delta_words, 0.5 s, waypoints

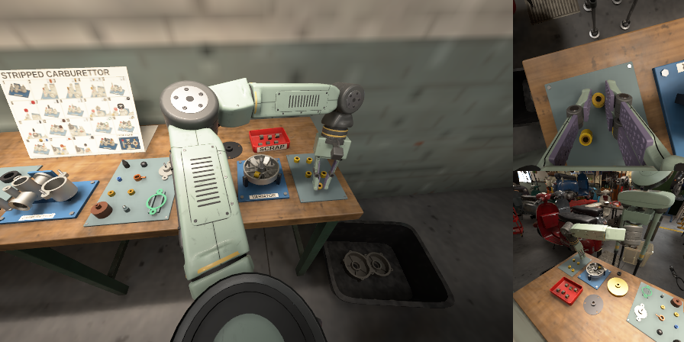R 200 440 370, -6 95 -31, -99 -1 17, 19. Base. Head -5 46. Camera 482, 0 72 69, 100 0 0

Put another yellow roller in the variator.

R left 2 down 5 near 9 tipaway 31 tipright 6 close 2 B500500500
